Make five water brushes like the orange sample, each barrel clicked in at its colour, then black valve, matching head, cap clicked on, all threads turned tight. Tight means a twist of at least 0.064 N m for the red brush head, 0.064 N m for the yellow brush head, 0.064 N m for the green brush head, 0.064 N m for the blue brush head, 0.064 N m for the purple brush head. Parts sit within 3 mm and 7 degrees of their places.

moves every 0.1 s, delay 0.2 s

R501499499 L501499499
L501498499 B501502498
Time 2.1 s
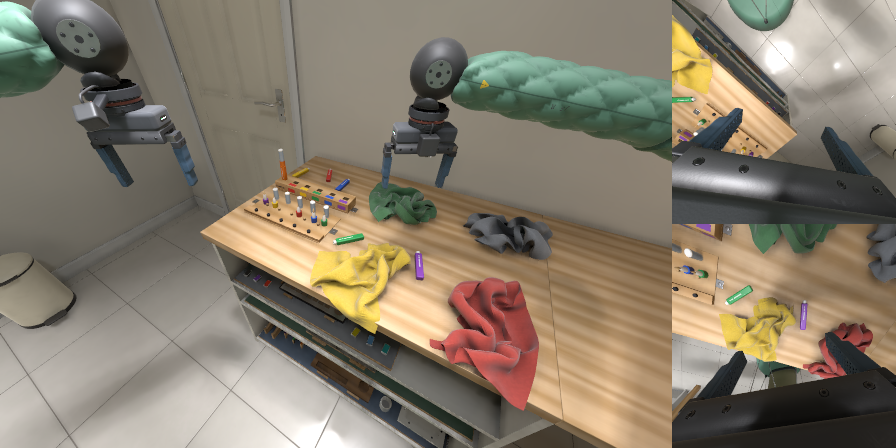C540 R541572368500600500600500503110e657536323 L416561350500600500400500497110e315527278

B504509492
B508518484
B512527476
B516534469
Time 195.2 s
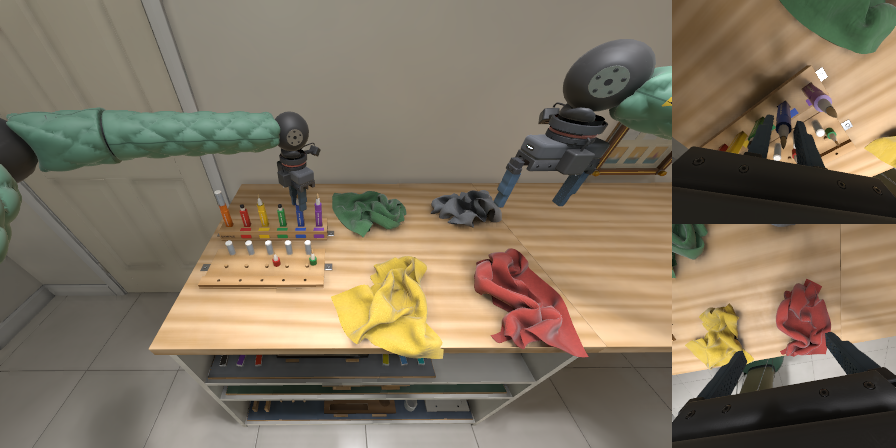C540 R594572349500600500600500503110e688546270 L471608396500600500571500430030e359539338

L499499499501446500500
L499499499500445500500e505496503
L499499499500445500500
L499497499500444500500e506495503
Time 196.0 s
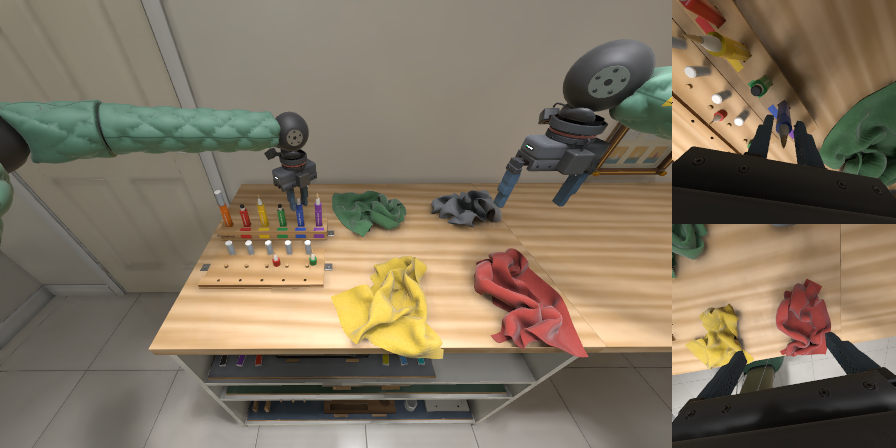C540 R594572349500600500600500503110e687546270 L471608396500600500568500574030e360534338

L499499499500444500500
L500498499500446500500e505497503
L500498499500445500500e506495503
L499492499500457500500
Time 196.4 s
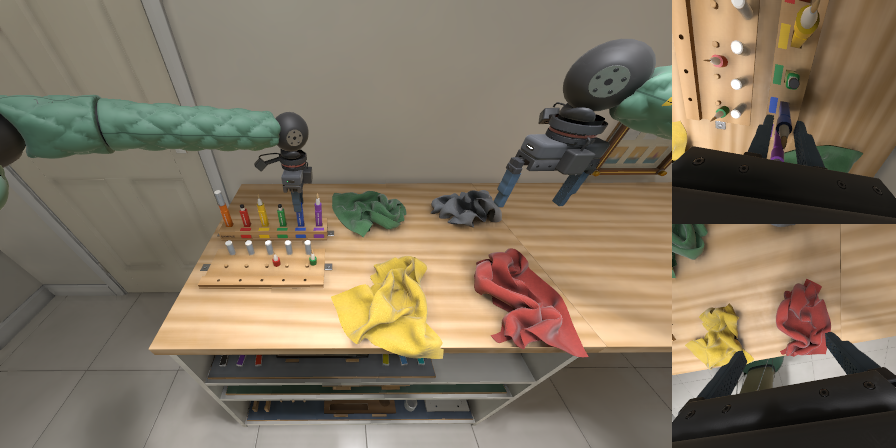C540 R594572349500600500600500503110e687546270 L471608396500600500494500600030e361531338

L499482499500479500500
L499471498500493500500
L500462498500495500500e503484498
L501463494500491500500e504482498
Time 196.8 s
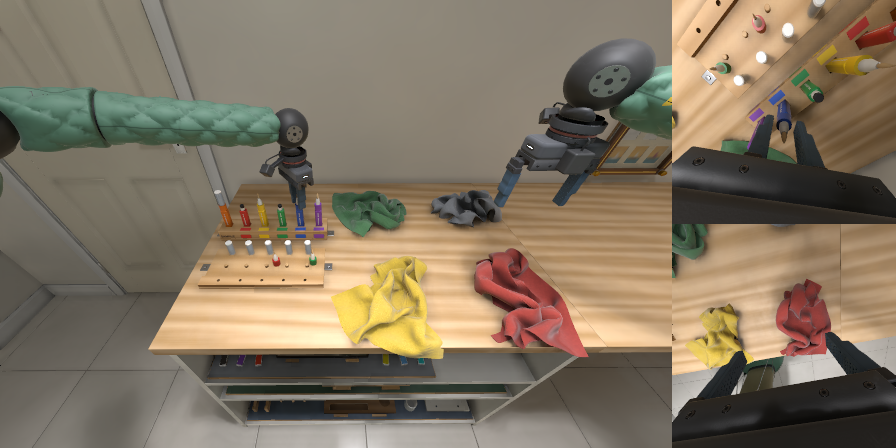C540 R594572349500600500600500503110e687546270 L471605396500600500440500580030e361528337

L503473488500486500500e503486498
L505486482500483500500e503491499
L507497477500482500500
L509506472500482500500
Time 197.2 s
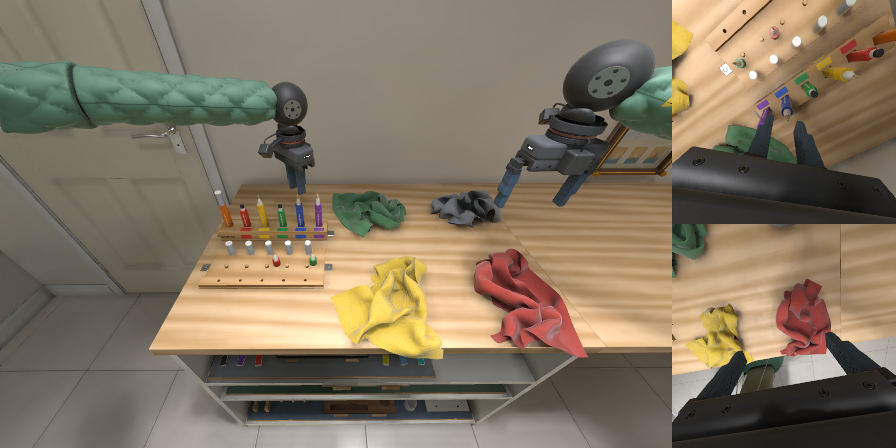C540 R594572349500600500600500503110e687546270 L472591394500600500430500571030e361521335

L510513468500481500500
L510519467500482500500
L510525466500482500500e506505506
L510528468500482499500e507506507
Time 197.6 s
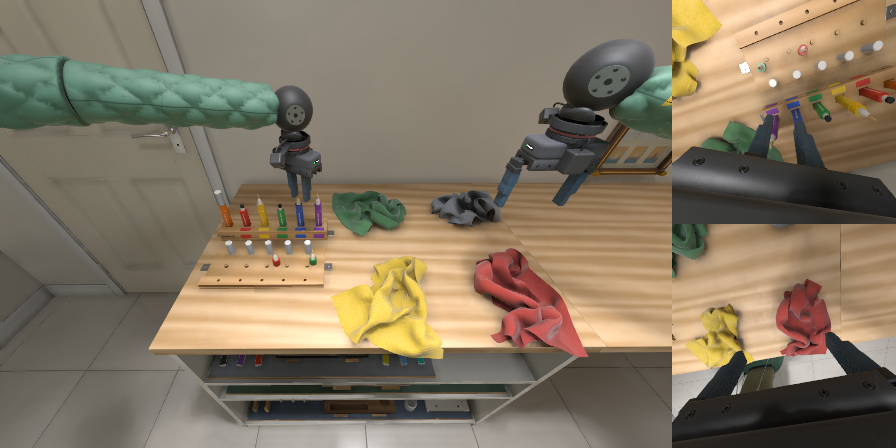C540 R594572349500600500600500503110e687546270 L476593383500600500413500550030e361519334

L510530470500481499500e507509508
L508531475500482500500e508513510
L505529481500483500500e507512509
L503524487500485500500
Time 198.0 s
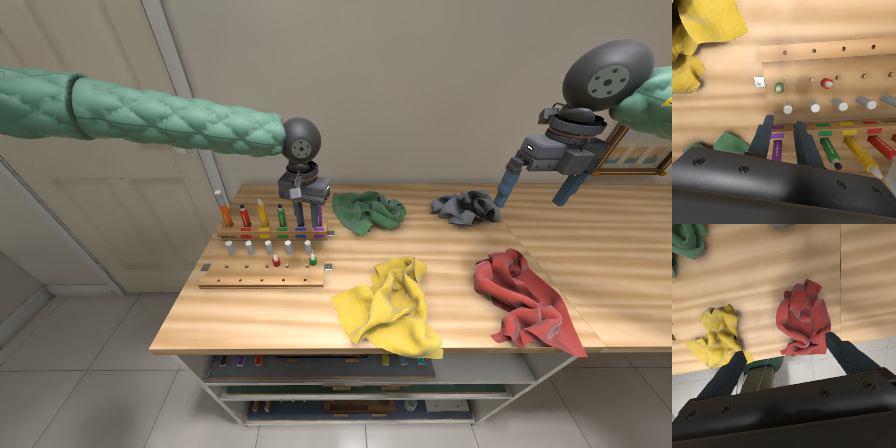C540 R594572349500600500600500503110e687546270 L480605370500600500403500525030e362520336

L501518493500489500500
L500511497500494499500
L499504498
L499500499500499500500
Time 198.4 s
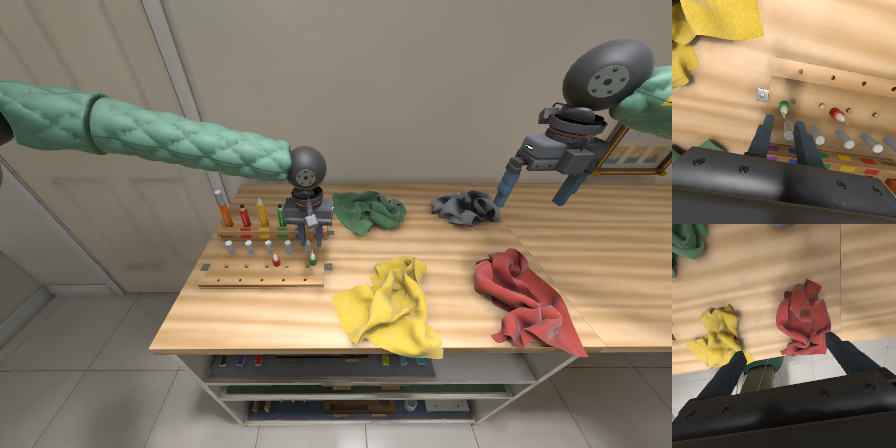C540 R594572349500600500600500503110e687546270 L482616365499600500400499504030e364524338

hold
L499499499
hold
hold
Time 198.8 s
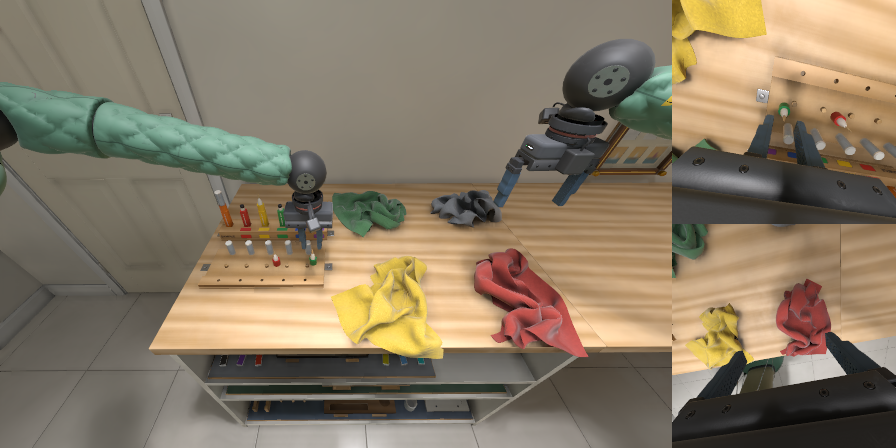C540 R594572349500600500600500503110e687546270 L482617365500600500400500501030e364525339

hold
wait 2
L499508499
L499518499
L499522499
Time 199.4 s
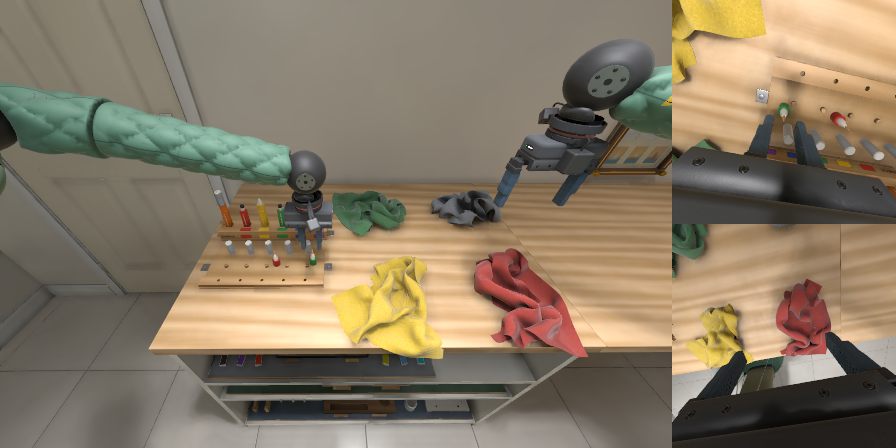C540 R594572349500600500600500503110e687546270 L482618365500600500400500501030e364525339

L499519500e504511506
L499515500e504508505
L499512499
L499511498
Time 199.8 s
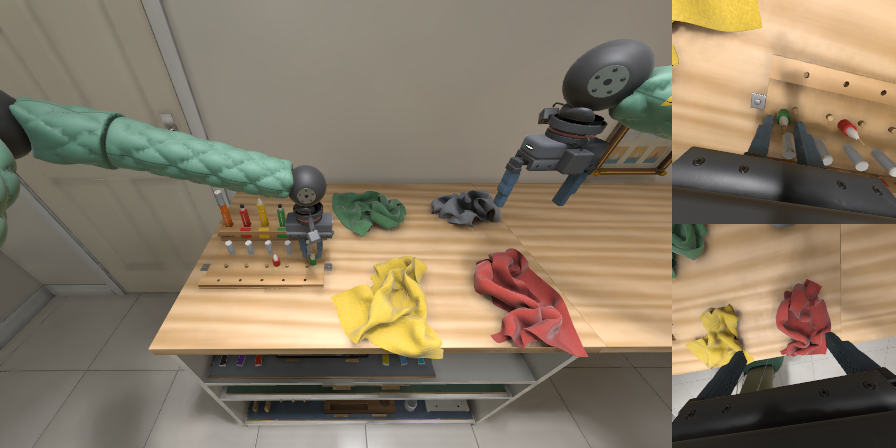C540 R594572349500600500600500503110e687546270 L482626365500600500400500501030e365529340

L499510499
L499506500
hold
hold
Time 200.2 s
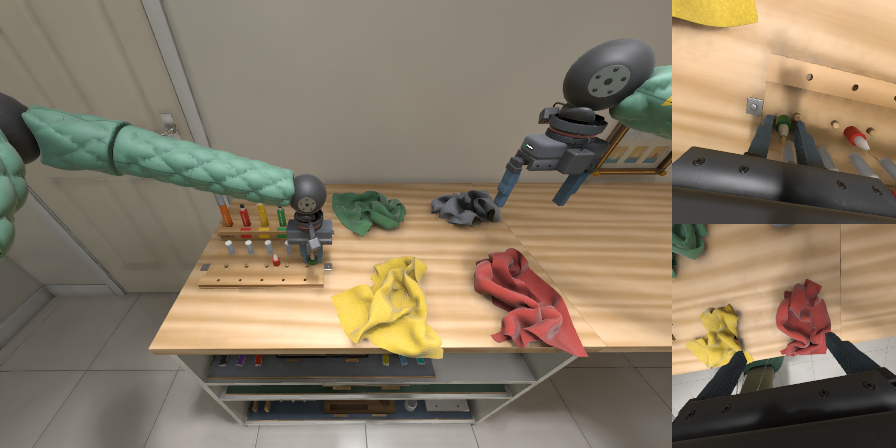C540 R594572349500600500600500503110e687546270 L482631365500600500400500501030e366532341

L499500499500500499471
hold
hold
L500500499
hold
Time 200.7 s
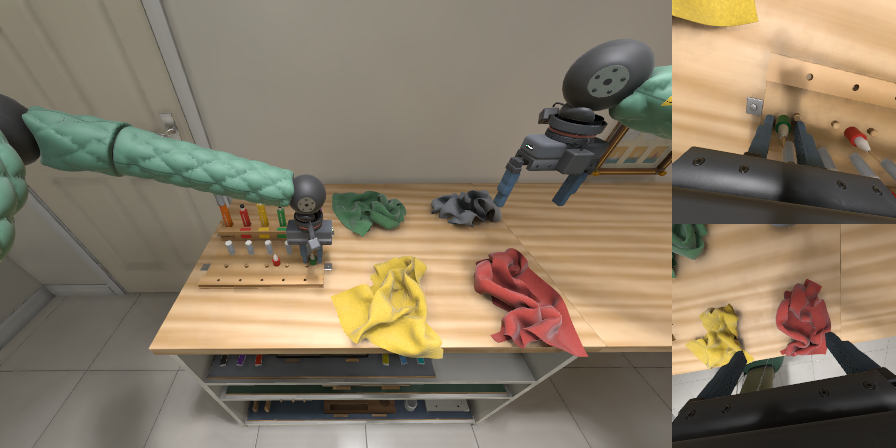C540 R594572350500600500600500503110e687546271 L482631365500600500400500501024e365532341

hold
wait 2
L499491499500499500500
L499480500500496500500
L496469504500490500500e497485495
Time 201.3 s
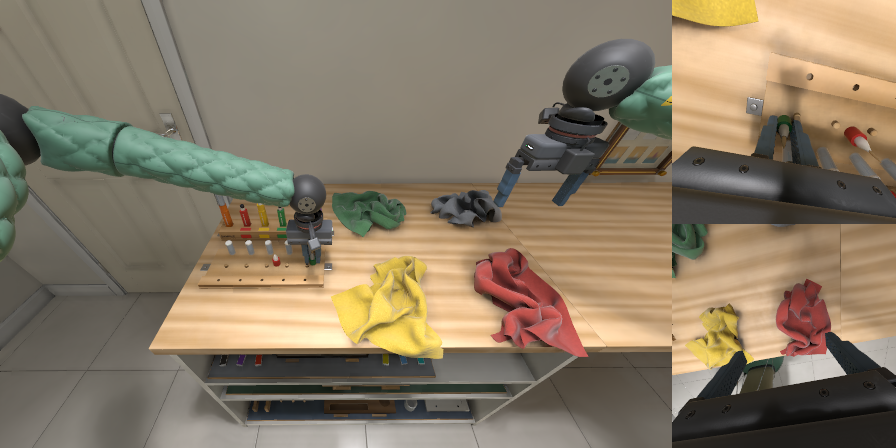C540 R594572350500600500600500503110e687546271 L482631365500600500400500501020e366532341

L492464508500485500500e496482493
L488462513500483500500e493483491
L484461518500482500500e490485489
L481462522500481500500e491486489
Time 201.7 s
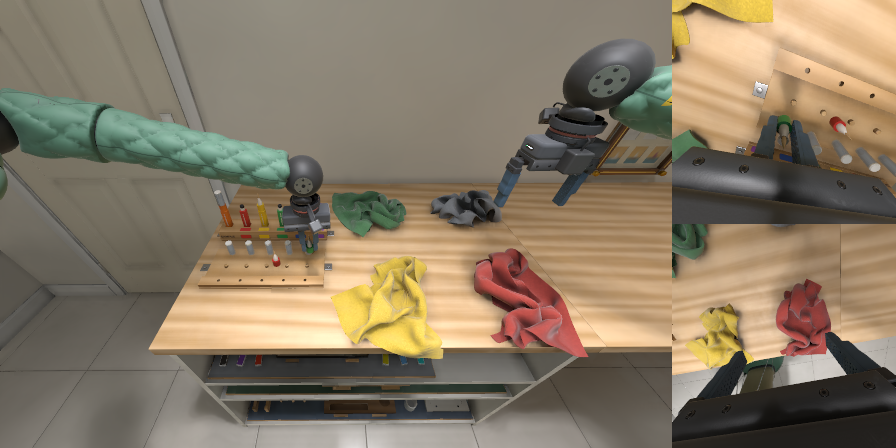C540 R594572349500600500600500503110e687546270 L480619367500600500401500485020e363527339

L479464525500482500500e490488489
L478467527500482500500e491489490
L476470528500482500500
L477473527501482501500
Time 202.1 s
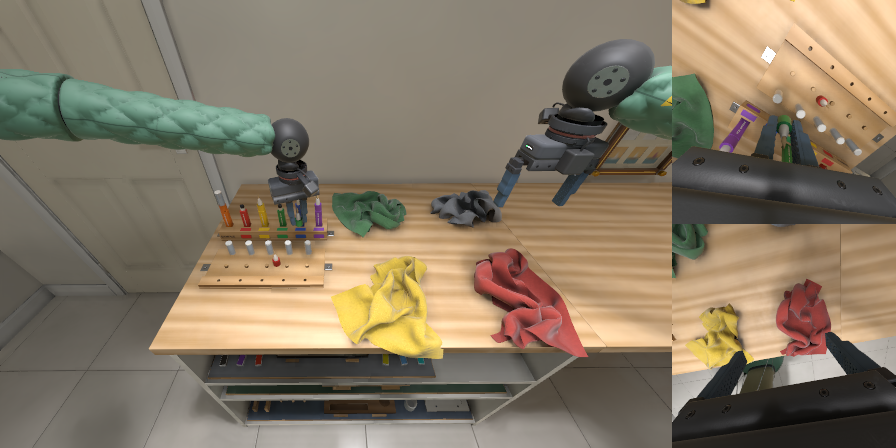C540 R594572349500600500600500503110e687546270 L472604377500600500409500460020e358519333

L478477526500483501500
L479482524500482500500
L482488521500482500500e500497499
L485496517501483500500e503497501
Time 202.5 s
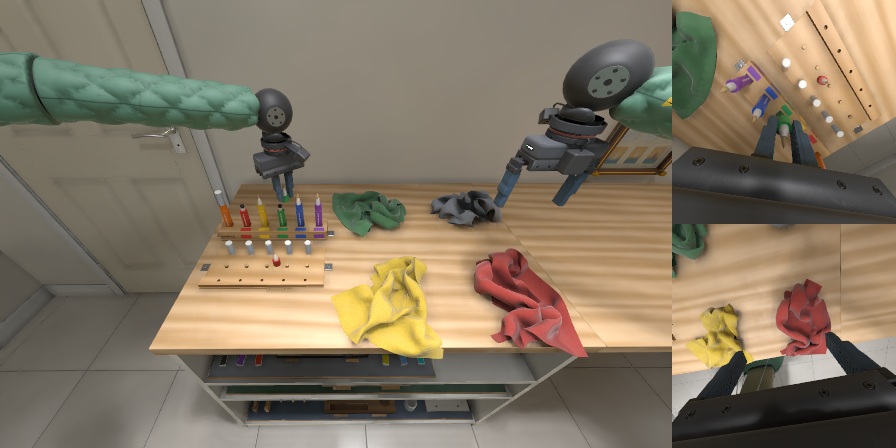C540 R594572349500600500600500503110e688546270 L463593389500600499422500437020e355516328

L489501512501484500500
L493505506500487500500
L496505502500490500500
L499503500
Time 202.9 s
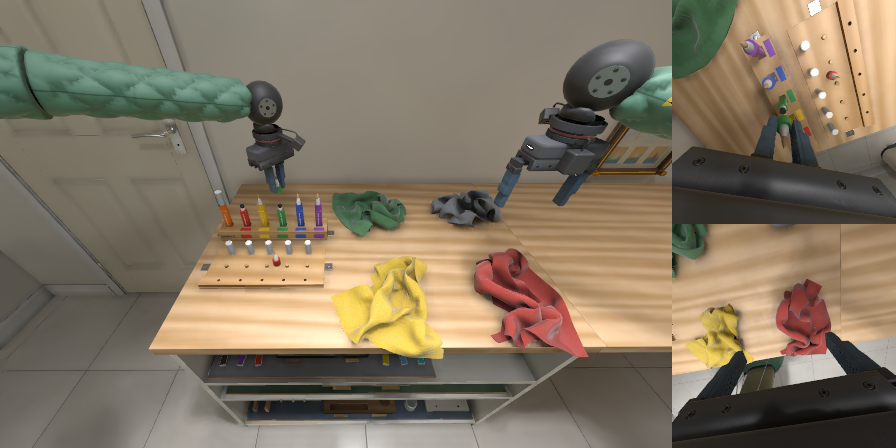C540 R594572349500600500600500503110e688546270 L458592396500600500440500420020e353514327

hold
L499499499
hold
hold
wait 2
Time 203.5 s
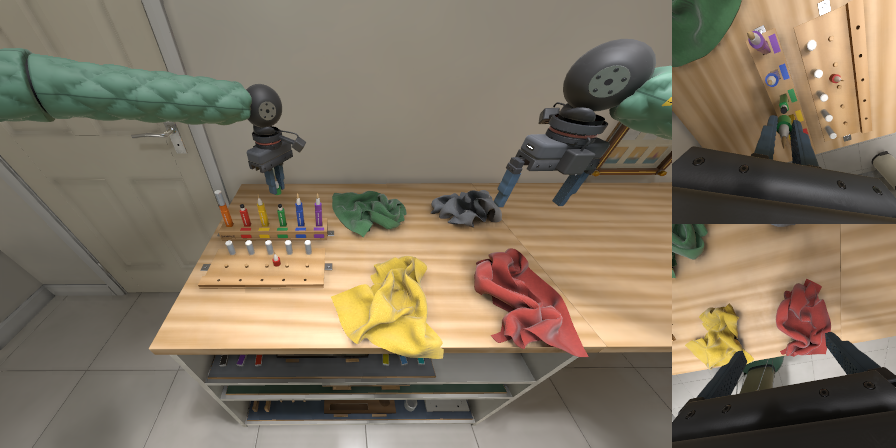C540 R594572349500600500600500503110e688546270 L457594397500600500445500416020e354515327

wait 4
L499509499
L499519499500499500500
L499523499
L500517499
L500513498501500500500
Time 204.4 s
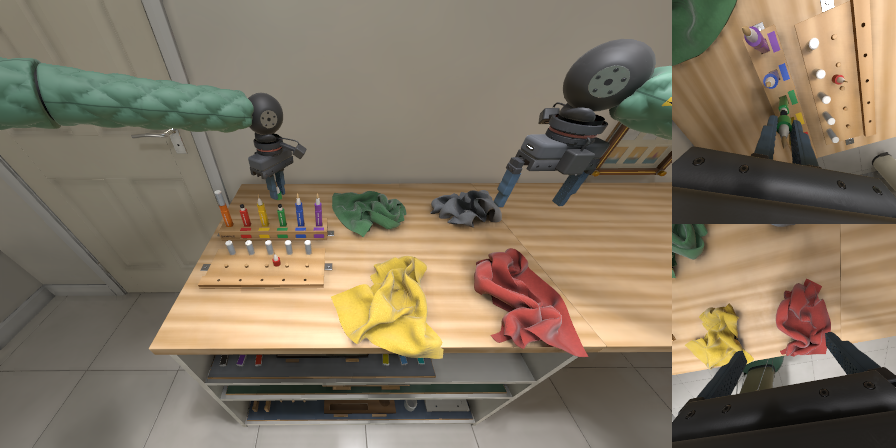C540 R594572349500600500600500503110e688546270 L457599397500600499446500416020e354517328

L499510498e504504505
L499509498
L499507499
L499504499
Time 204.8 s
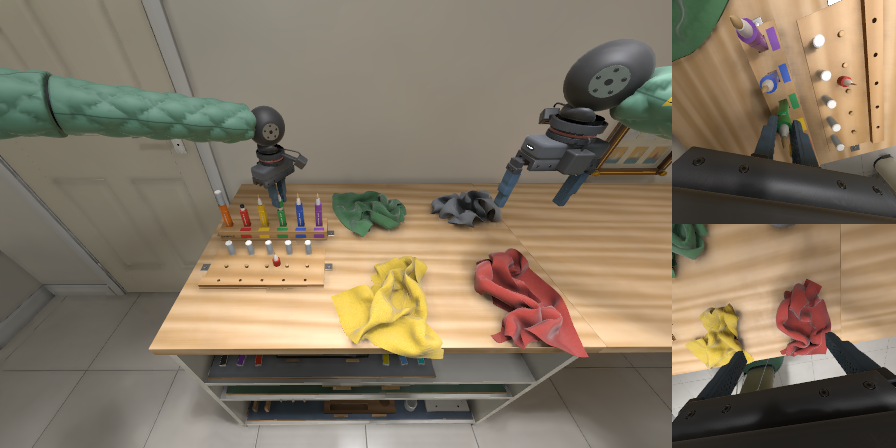C540 R594572349500600500600500503110e688546270 L457605396500600500446500416020e354520329

hold
hold
L499494499
L499486499
L499478499
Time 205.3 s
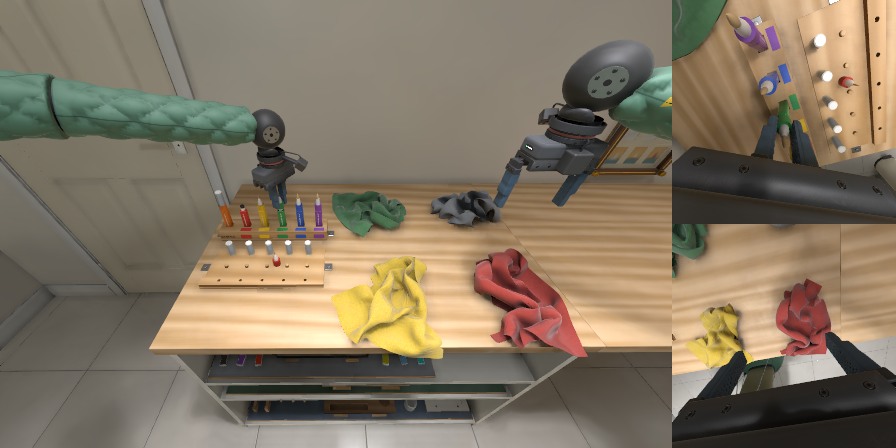C540 R594572350500600500600500503110e687546271 L457606397500600501446500416020e354520330

L499475498
L499477498e504491500
L499480499
L499487500
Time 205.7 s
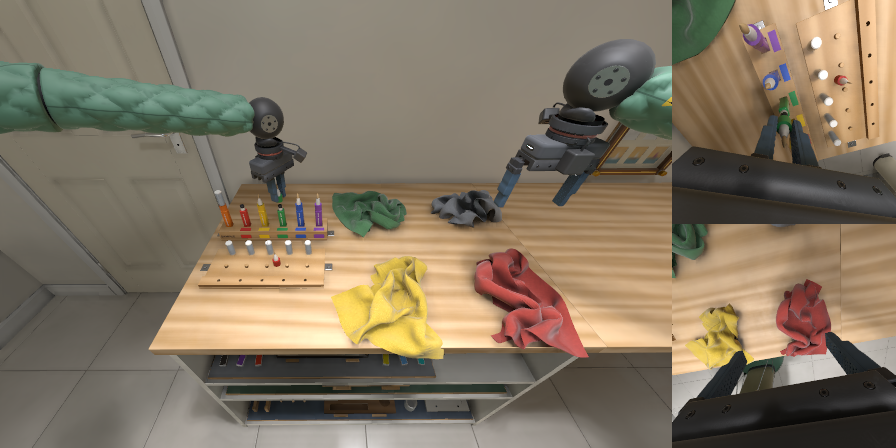C540 R594572349500600500600500503110e688546270 L457599396500600500446500416020e353517328

hold
hold
hold
hold
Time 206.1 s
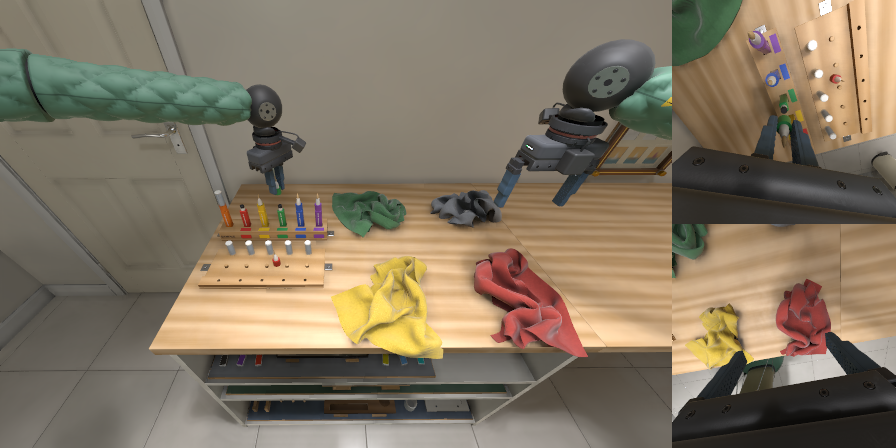C540 R594572349500600500600500503110e688546270 L457594397500600500446500416020e353515327

hold
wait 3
L499509499
L499519499
L499522499
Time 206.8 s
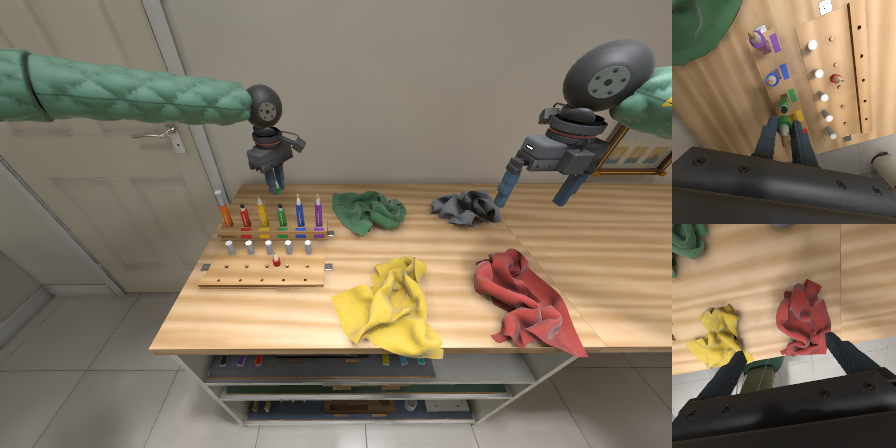C540 R594572349500600500600500503110e688546270 L457594397500600500446500416020e353515327

L499517499
L499514498
L499511498e505505506
L499508499
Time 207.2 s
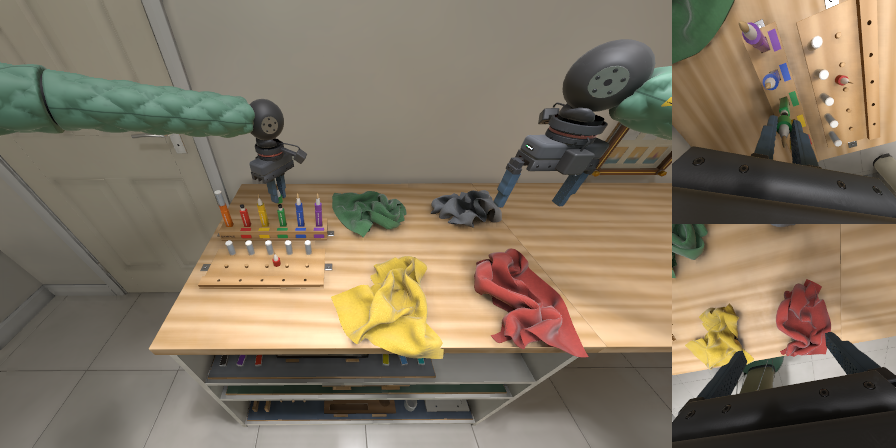C540 R594572349500600500600500503110e688546270 L457602397500600500446500416020e354519328

L499506499
L499504499
hold
hold
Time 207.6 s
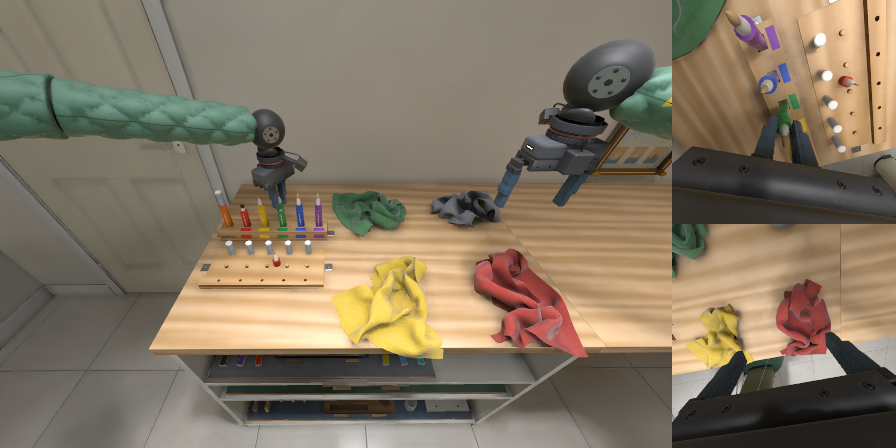C540 R594572349500600500600500503110e688546270 L457607396500600500446500416020e354520329

L499500499500522500507
L499500499500543500500e502510505
L499500499500553500500
L499500499500554500500e502511505
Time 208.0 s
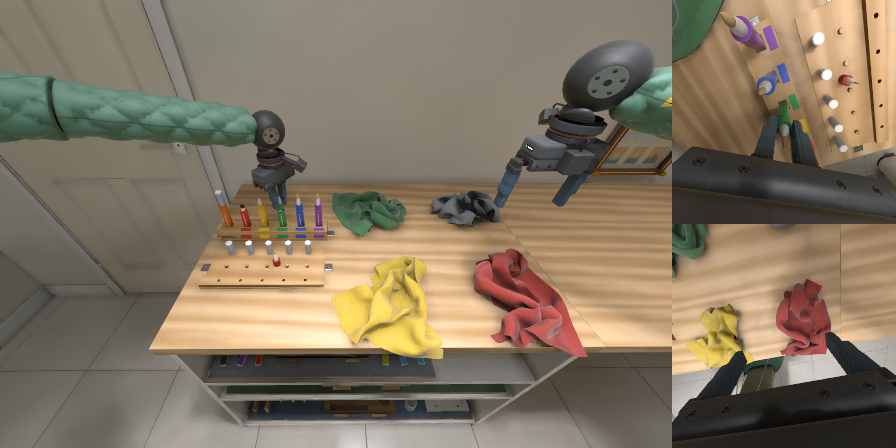C540 R594572350500600500600500503110e688546270 L457607397500600500437500422020e353521330

L499500499500554500500
L499500499500554500500e501510504
L499500499500554500500
L498500499500553500500e501511504
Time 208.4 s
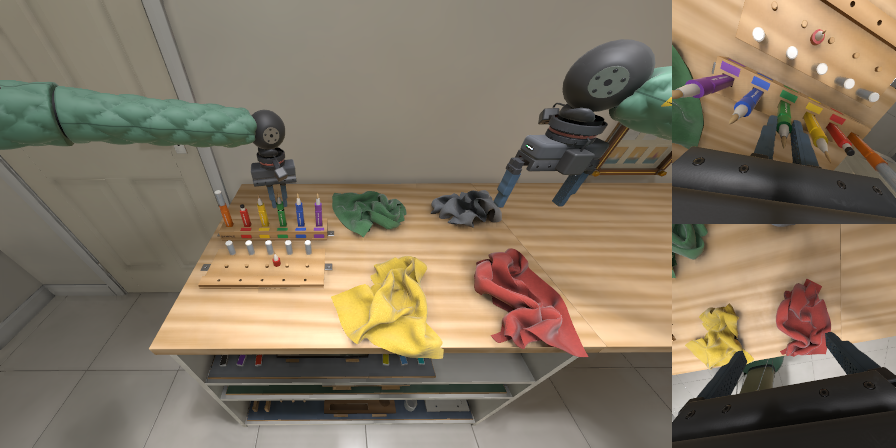C540 R594572349500600500600500503110e688546270 L457607397500600500401500488021e353525330

L498500499500553500500
L498500499500553500500e502508504
L499500499500554500500
L499500499500553500500e502508504
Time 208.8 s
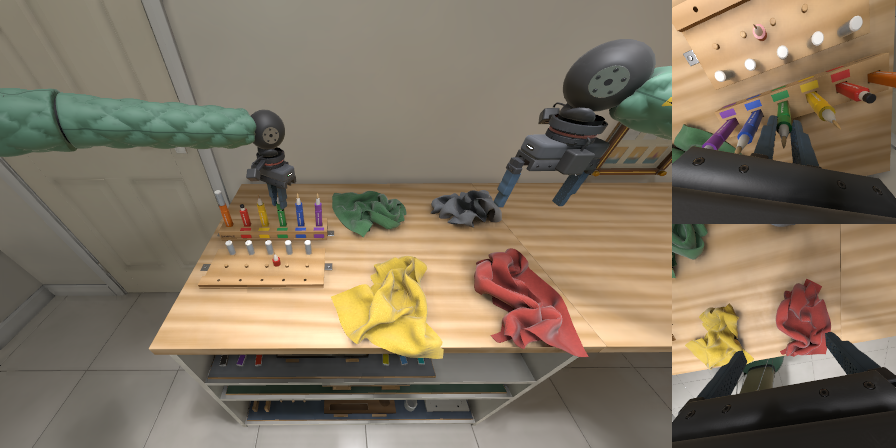C540 R594572349500600500600500503110e688546270 L457607396500600500420500561021e351528330

L499500499500552500500
L499500500501553500500e504508505
L499500500501554500500
L499500499500553500500e504508505
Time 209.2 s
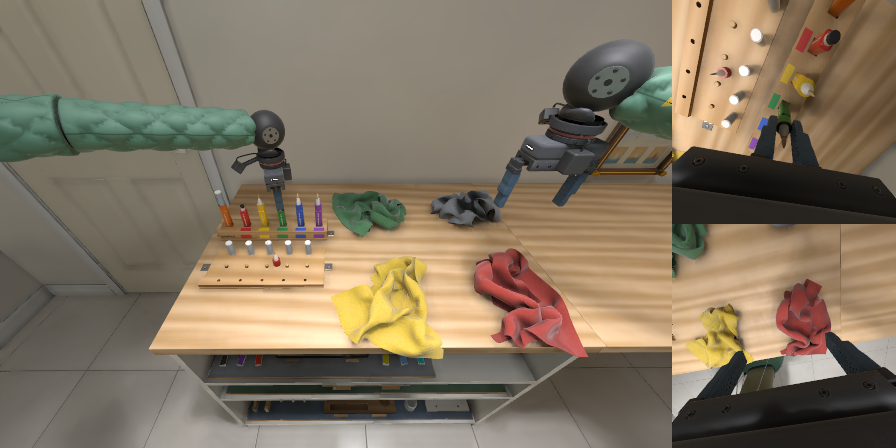C540 R594572349500600500600500503110e688546270 L457607397500600500486500599021e351531330

L499500499500552500500
L499499499500553500500e503507504
L499499499500554500500
L499499499500554500500e503507504
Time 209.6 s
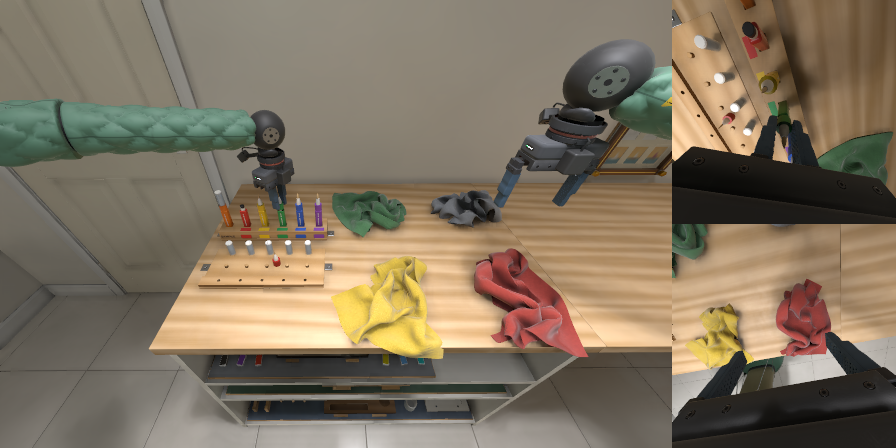C540 R594572349500600500600500503110e688546270 L457607397500600500559500581021e351533330

L500499499500553500500
L500499499500553500500e503506504
L500499499500554500500
L499499499500553500500e503506504
